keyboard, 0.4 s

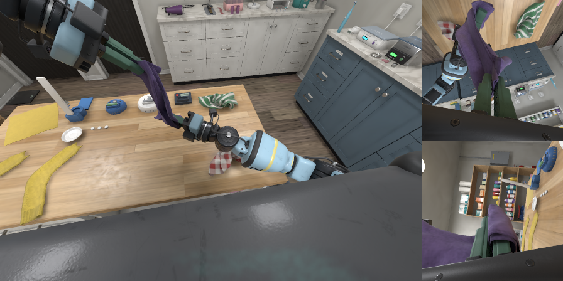R -145 352 344, -93 -16 33, -5 95 32, 4. L -161 172 320, 61 75 28, 6 -39 92, 6. Base. Head -10 55. Camera 1380, 0 82 58, 100 0 0

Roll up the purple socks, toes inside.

R> s1 i25 e5 l9 x4 L> a1 f9 j1
